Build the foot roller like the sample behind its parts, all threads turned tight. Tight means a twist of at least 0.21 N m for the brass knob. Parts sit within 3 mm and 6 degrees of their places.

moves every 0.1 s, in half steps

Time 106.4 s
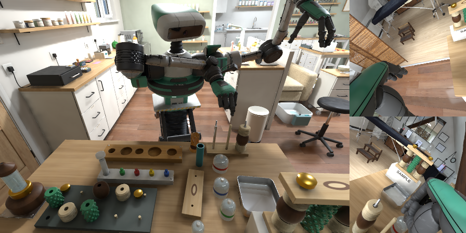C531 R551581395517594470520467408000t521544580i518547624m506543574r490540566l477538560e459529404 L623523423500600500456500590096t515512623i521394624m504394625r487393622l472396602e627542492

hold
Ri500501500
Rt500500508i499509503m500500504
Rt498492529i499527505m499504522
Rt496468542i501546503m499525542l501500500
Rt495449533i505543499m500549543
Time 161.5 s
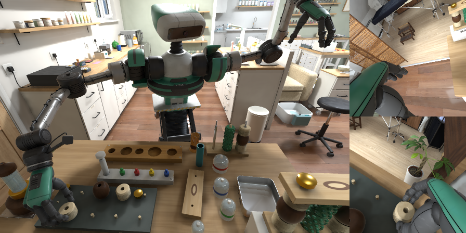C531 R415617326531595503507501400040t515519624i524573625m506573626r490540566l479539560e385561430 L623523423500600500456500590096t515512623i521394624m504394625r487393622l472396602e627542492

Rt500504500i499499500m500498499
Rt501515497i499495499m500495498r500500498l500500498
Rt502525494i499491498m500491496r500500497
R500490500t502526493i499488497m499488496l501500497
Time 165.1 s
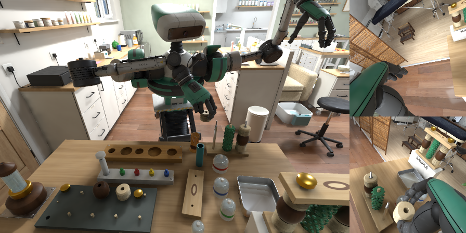C531 R526578394527595516552500415036t514521624i524572625m506572625r490542556l478542551e415542406 L623523423500600500456500590096t515512623i521394624m504394625r487393622l472396602e627542492

hold
hold
R516502502498498498500
R533504506
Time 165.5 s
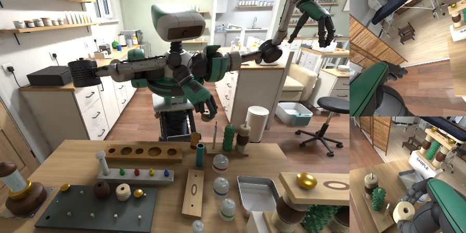C531 R528578394527595516553499415036t514521624i524572625m506572625r490542556l478542551e416542406 L623523423500600500456500590096t515512623i521394624m504394625r487393622l472396602e627542492

R541504507496500499500
R537504505
R531504504496500499500
R527504505498500498500e523494493
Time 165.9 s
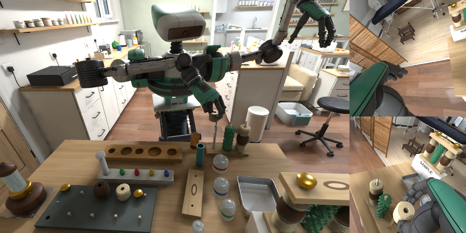C531 R535579395528595513553497415036t514521624i524572625m506572625r490542556l478542551e423541403 L623523423500600500456500590096t515512623i521394624m504394625r487393622l472396602e627542492

R521502503e518492496
R514502502498500498500
R508504501
R502510502
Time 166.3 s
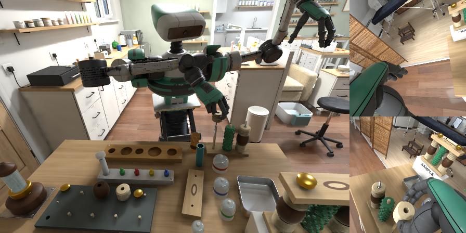C531 R538580395528595512553495415036t514521624i524572625m506572625r490542556l478542551e426541402 L623523423500600500456500590096t515512623i521394624m504394625r487393622l472396602e627542492

R500512502
R498510500
hold
R500502500
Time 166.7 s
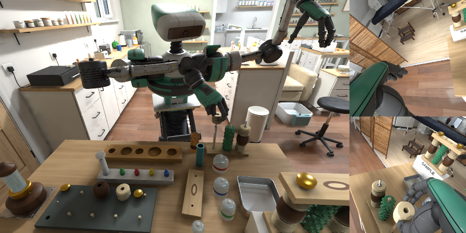C531 R537582395529595512553495415036t514521624i524572625m506572625r490542556l478542551e426542402 L623523423500600500456500590096t515512623i521394624m504394625r487393622l472396602e627542492

hold
hold
R500508500
R500518500
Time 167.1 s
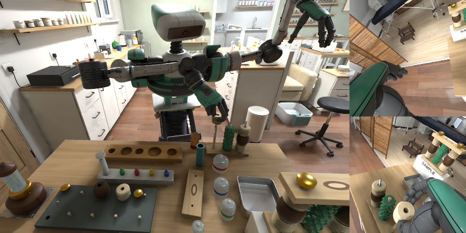C531 R538583395529595512553495415036t514521624i524572625m506572625r490542556l478542551e426542402 L623523423500600500456500590096t515512623i521394624m504394625r487393622l472396602e627542492

R500524500
R500522500
R500516500
R500512500
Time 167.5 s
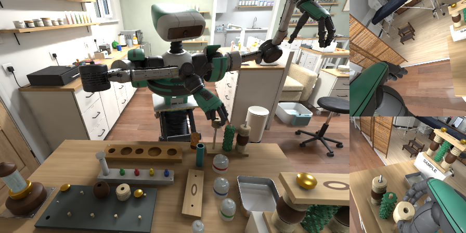C531 R538587395529595513553495415036t514521624i524572625m506572625r490542556l478542551e426544402 L623523423500600500456500590096t515512623i521394624m504394625r487393622l472396602e627542492

R500508500
R498510500
hold
R500510500
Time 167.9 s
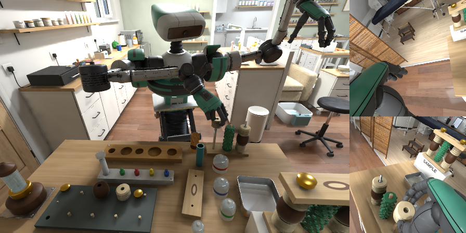C531 R538587395529595512553495415036t515521624i524572625m506572625r490542556l478542551e426545402 L623523424500600500456500590096t515512623i521394624m504394625r487393622l472396602e627542492

R500510500
hold
hold
R500502500
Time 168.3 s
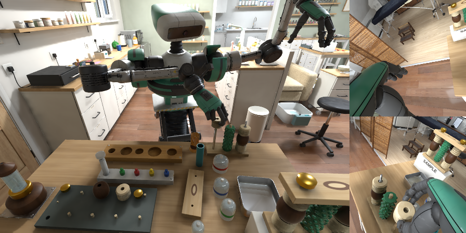C531 R538587395529595512553495415036t515521624i524572625m506572625r490542556l478542551e426545402 L623523424500600500456500590096t515512623i521394624m504394625r487393622l472396602e627542492

R498496500
hold
R498498502
R498502502
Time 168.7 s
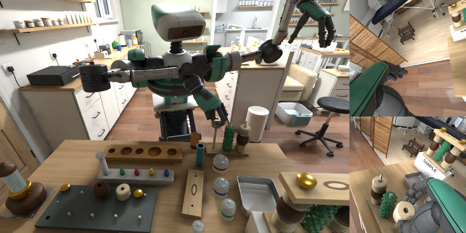C531 R537587395529595513553495415036t514521624i524572625m506572625r490542556l478542551e426544402 L623523423500600500456500590096t515512623i521394624m504394625r487393622l472396602e627542492

R498504502
R500508500
R500508500
hold
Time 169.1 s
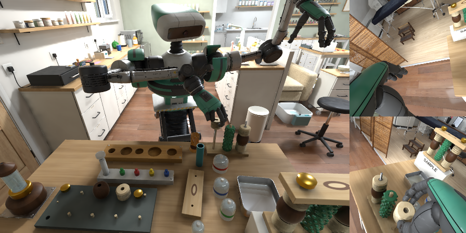C531 R537588395529595513553495415036t514521624i524572625m505572625r490542556l478542551e426545401 L623523423500600500456500590096t515512623i521394624m504394625r487393622l472396602e627542492

R500502500t503526493m501488496r499501500
hold
hold
R500520500e502502500
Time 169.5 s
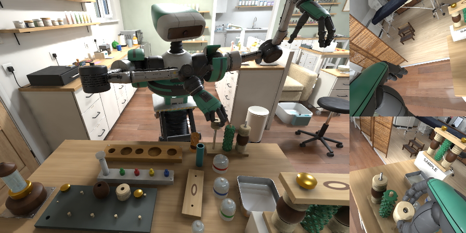C531 R537589395529595513553495415036t515521624i524572625m507572625r489543556l478542551e426545401 L623523423500600500456500590096t515512623i521394624m504394625r487393622l472396602e627542492

R500542500
R502562500
R502570500
R500572500
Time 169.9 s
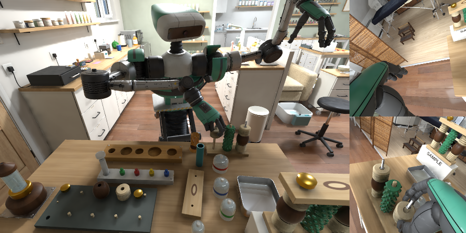C531 R537602395528595513553496415036t515521624i524572625m507572625r489543556l478542551e426550401 L623523423500600500456500590096t515512623i521394624m504394625r487393622l472396602e627542492

R500566500e504530498
R500556500
R500548502
R500540500
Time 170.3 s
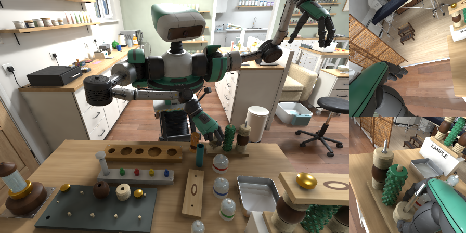C531 R537613395529595513553496415036t515521624i524572625m507572625r489543556l478542551e427556400 L623523423500600500456500590096t515512623i521394624m504394625r487393622l472396602e627542492

R500534500
R500526500
R500518500
R500510500
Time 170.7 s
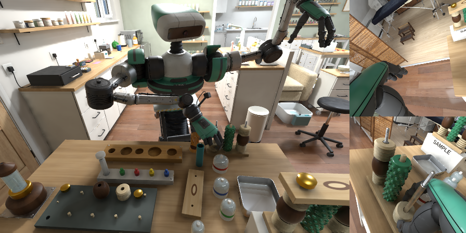C531 R537617395529595513552496415036t515521624i524572625m507572625r489543556l478542551e427560400 L623523423500600500456500590096t515512623i521394624m504394625r487393622l472396602e627542492

hold
hold
R500500500
hold
hold
hold
R500500500
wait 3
Rt502518496i498490498m499491498
R500502500t500505499i499497499m500497499
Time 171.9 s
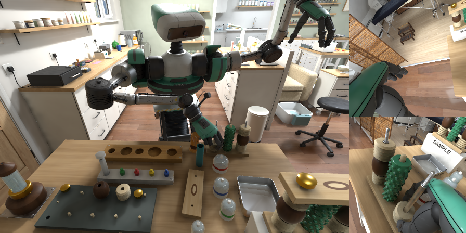C531 R537617395529595513552496415037t515521624i524572625m506572626r489543556l478542551e427560400 L623523423500600500456500590096t515512623i521394624m504394625r487393622l472396602e627542492

Rt500499500i500501500m500501500
R500504500t500499500
Rt500499500i500502500m500502500
Rt500498500i500502500m500502500
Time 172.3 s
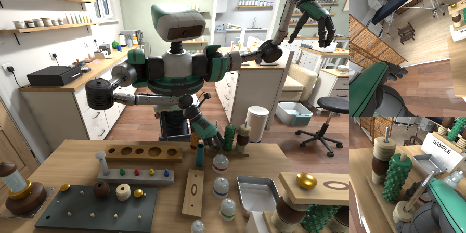C531 R537618395529595513552496415041t515519624i524574625m507574626r489543556l478542551e427560400 L623523423500600500456500590096t515512623i521394624m504394625r487393622l472396602e627542492

Rt500494500i500506500m500506500r500499502l500499501
Rt500495500i500505500m500505500l500498504
Rt500497500i500503500m500503500r500498506l501497504
Rr500499504l501499505
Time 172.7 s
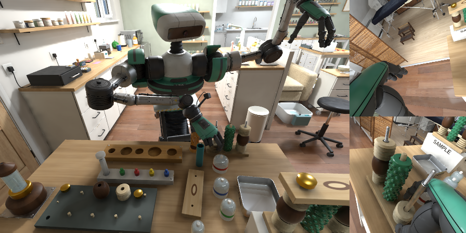C531 R537618395529595513552496415051t515514624i524580625m507580626r490541559l478540554e427560400 L623523423500600500456500590096t515512623i521394624m504394625r487393622l472396602e627542492

hold
R500498500r500500502l501500502
R500494500l501500502
R500476500r500500502
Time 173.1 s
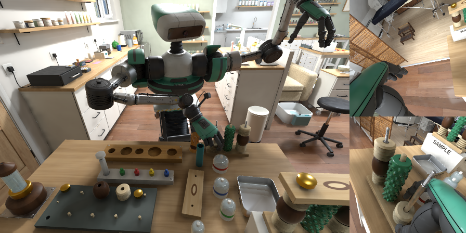C531 R537617395529595513552496415051t515514624i524580625m507580626r490541563l479539557e427560400 L623523423500600500456500590096t515512623i521394624m504394625r487393622l472396602e627542492

R498454500r500500502l500500502
R491428495r500500502
R478412489e475448509
R453412478500502502500r500500501
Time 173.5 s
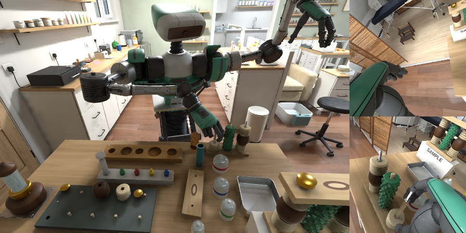C531 R534602394529595512552495415051t515514624i524580625m507580626r490541565l478539559e424553401 L623523423500600500456500590096t515512623i521394624m504394625r487393622l472396602e627542492

R429428465
R408456455502504502500
R399476449502506500500
R394488447502506500500e412502556
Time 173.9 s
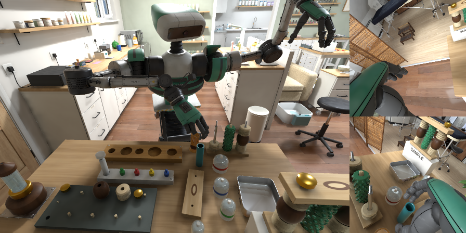C531 R516594385529595512549496413051t515514624i524580625m507580626r490541565l478539559e407549409 L623523423500600500456500590096t515512623i521394624m504394625r487393622l472396602e627542492

R394492447502504502500e419504559
R394492447502504502500e431506559
R395492449502504502500e437508561
R395494449500506502500e447510557
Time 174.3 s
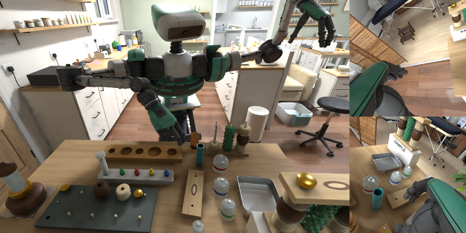C531 R497592376529595512547497412051t515514624i524580625m507580626r490541565l478539559e392550422 L623523423500600500456500590096t515512623i521394624m504394625r487393622l472396602e627542492

R395494449500506502500e455510554
R394494447502504502500e460508552
R396490447502504502500
R397492449502504502500
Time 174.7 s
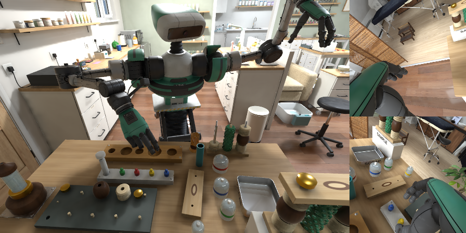C531 R476591365529595512544498410051t515514624i524580625m507580626r490541565l478539559e384552433 L623523423500600500456500590096t515512623i521394624m504394625r487393622l472396602e627542492

R397494451500504502500
R395494449500504502500
R395492449502506502500
R397492449
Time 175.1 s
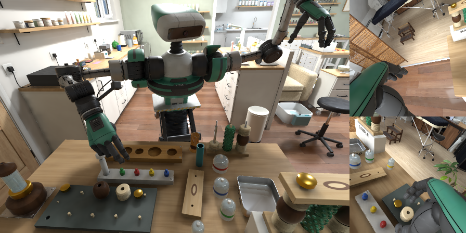C531 R451589354529595512540500409051t515514624i524580625m507580626r490541565l478539559e381554438 L623523423500600500456500590096t515512623i521394624m504394625r487393622l472396602e627542492

R397496451500504502500
R401508450500506502500
R412526457
R438548470e500500498
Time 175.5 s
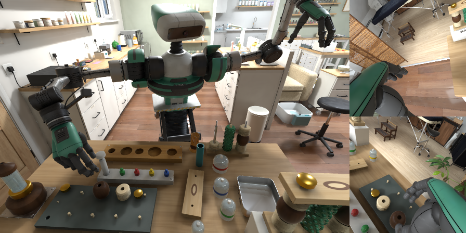C531 R432592344529595512538500407051t515514624i524580625m507580626r490541565l478539559e380555439 L623523423500600500456500590096t515512623i521394624m504394625r487393622l472396602e627542492

R461560483500502500500
R483554492
R494542499
R500522500
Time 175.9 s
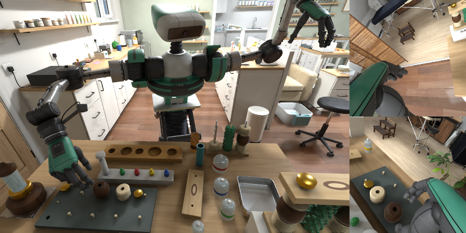C531 R429602343529595512537500407051t515514624i524580625m507580626r490541565l478539559e380555439 L623523423500600500456500590096t515512623i521394624m504394625r487393622l472396602e627543492

hold
hold
R504502499
R518512498t500498500i500503500m500503500
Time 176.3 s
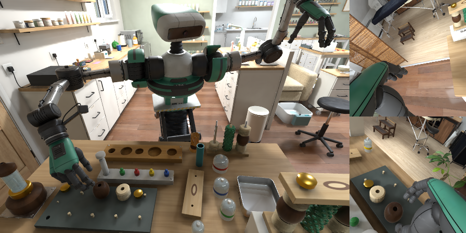C531 R429603343529595511537500407051t515514624i524580625m507580626r490541565l478539559e380556439 L623523423500600500456500590096t515512623i521394624m504394625r487393622l472396602e627542492

R532524498
R530538498t500498500
R518546498
R506548499
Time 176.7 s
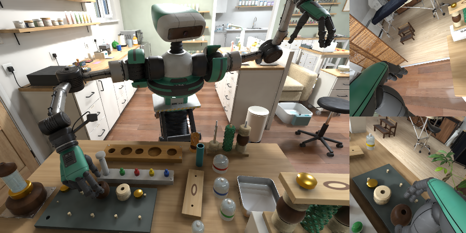C531 R434611342529595512537500407056t515512624i524582625m507582626r490541565l478539559e382557436 L623523423500600500456500590096t515512623i521394624m504394625r487393622l472396602e627542492

R502542500
R500532502
R500522500
R500510500
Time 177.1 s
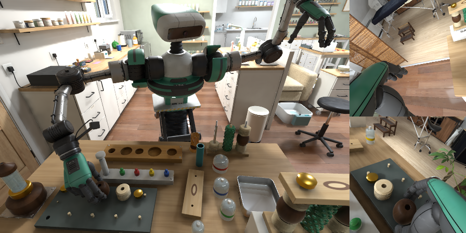C531 R434617342529595512537500407056t515512624i524582625m507582626r490541565l478539559e382558436 L623523423500600500456500590096t515512623i521394624m504394625r487393622l472396602e627542492

hold
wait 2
Rt500506500i500495500m500495500
hold
Ri500495500m500495500
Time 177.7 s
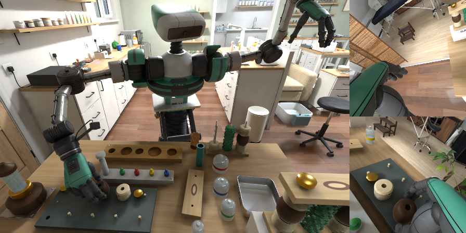C531 R434617342529595512537500407051t515514624i524580625m507580626r490541565l478539559e382559436 L623523423500600500456500590096t515512623i521394624m504394625r487393622l472396602e627542492

Rt500504500i500495500m500494500
Rt500499500i500495500m500498500
Ri500495500m500500499
Rt500506500i499498500m500497499
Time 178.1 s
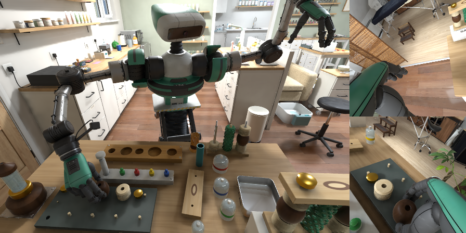C531 R434617342529595512537500407045t515515624i524574626m507576626r490541565l478539559e382559436 L623523423500600500456500590096t515512623i521394624m504394625r487393622l472396602e627542492

Rt501518497i499495499m499492498r500500498l501500498
Rt502526494i499491498m499488497r500500497
Rt502527493i499488497m499487496l501500497
R500490500i499486497m500485496r500500497
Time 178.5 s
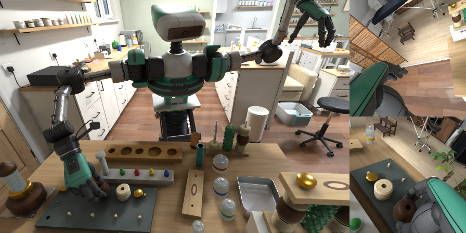C531 R434617342529595512537500407041t515519624i524574625m506576625r490541563l479539557e382559436 L623523423500600500456500590096t515512623i521394624m504394625r487393622l472396602e627542492

R500474500r500500497l501501497
R507452505
R522436515r500501497l500500498
R544434529500502500500t502526493l500500498
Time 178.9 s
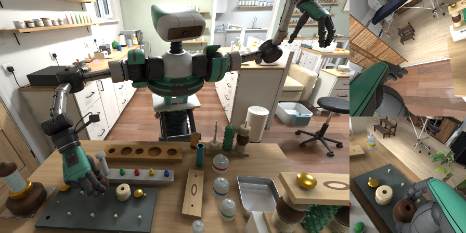C531 R435611343529595511537500407041t515518624i524574625m506575625r490541560l479540554e381557437 L623523423500600500456500590096t515512623i521394624m504394625r487393622l472396602e627542492

R568448544500506500500
R586464553500508500500r500501497l500501498
R592468557500508500500
R592470557500506500500
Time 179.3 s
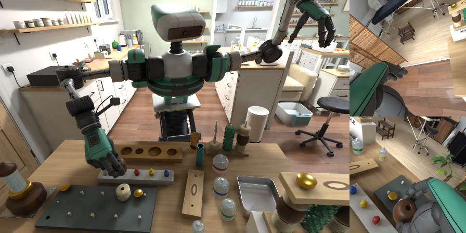C531 R452600353529595510533500405041t515518624i524574625m506575625r490542557l478541552e380556439 L623523423500600500456500590096t515512623i521394624m504394625r487393622l472396602e627542492

R592470557500506500500e506488487
R592472557500508500500r500501499l500501499e510484481
R592470559500508498500e515484474
R592472559502508498500
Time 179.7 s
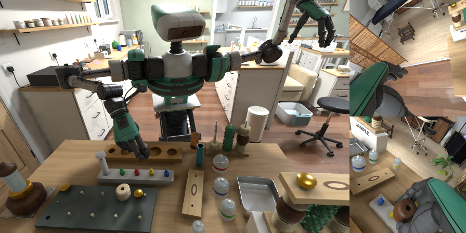C531 R471595365529595508528500404041t515518624i524574625m506575625r490543556l478541551e382553435 L623523423500600500456500590096t515512623i521394624m504394625r487393622l472396602e627543492

R592470559502506498500
R592470559502506500500
R592470559500506500500
R594470558500508498500e555468440
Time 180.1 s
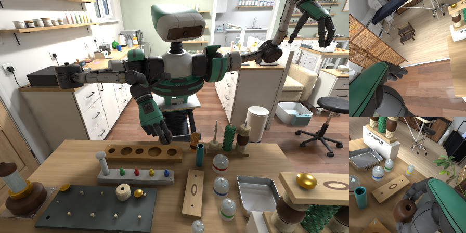C531 R490589377530595507523500403041t515518624i524574625m506575625r490543556l478542551e389550425 L623523423500600500456500590096t515512623i521394624m504394625r487393622l472396602e627543492

R594472558500508498500
R592470559500508498500
R590472557502506500500
R584474554502506500500e586460449
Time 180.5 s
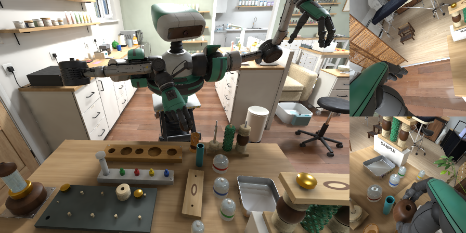C531 R506584387530595505518500402041t515518624i524574625m506575625r490543556l478542551e404543412 L623523423500600500456500590096t515512623i521394624m504394625r487393622l472396602e627542492

R575478549500506500500
R564480542
R553480535500504498500
R540486527
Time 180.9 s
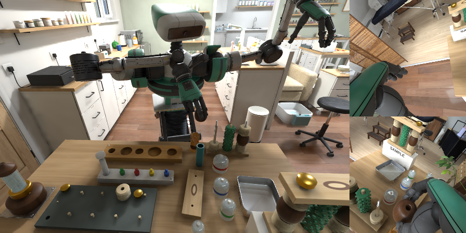C531 R522579396530595504514500401041t515518624i524574625m506575625r490543556l478542551e420536406 L623523423500600500456500590096t515512623i521394624m504394625r487393622l472396602e627542492

R531490520
R520494514500502500500
R509496507
hold
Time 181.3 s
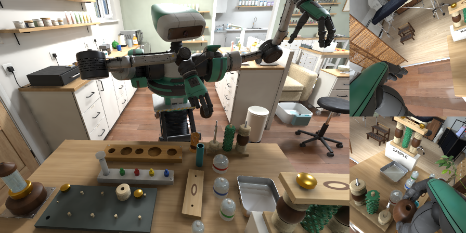C531 R527578399530595504513500401041t515518624i524574625m506575625r490543556l478542551e426534404 L623523423500600500456500590096t515512623i521394624m504394625r487393622l472396602e627542492

hold
hold
R513502494500500502500
R529504490
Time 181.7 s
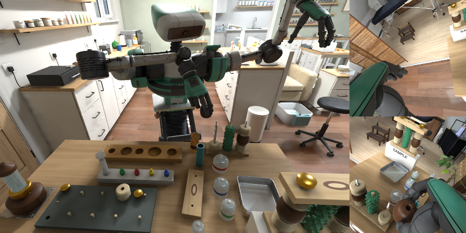C531 R527578399530595504513500401041t515518624i524574625m506575625r490543556l478542551e427534404 L623523423500600500456500590096t515512623i521394624m504394625r487393622l472396602e627542492

R539506487501500504500
R537504487499500504500
R529504490e536492497
R523502493498500502500
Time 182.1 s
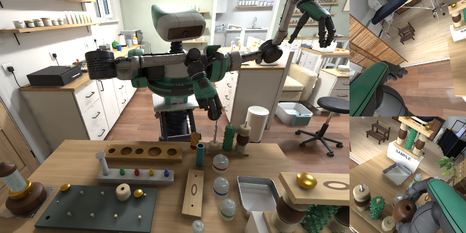C531 R534579396528596504513500401041t515518624i524574625m506575625r490543556l478542551e435534402 L623523423500600500456500590096t515512623i521394624m504394625r487393622l472396602e627542492

R517502494
R513502494
R508508497
R502514500
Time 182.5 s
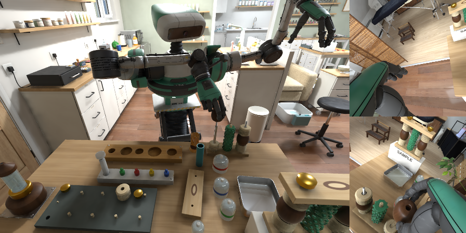C531 R537580395527596503513500401041t515518624i524574625m506575625r490543556l478542551e438534402 L623523423500600500456500590096t515512623i521394624m504394625r487393622l472396602e627542492

R498522502
R498526502
R500526500
R500522500
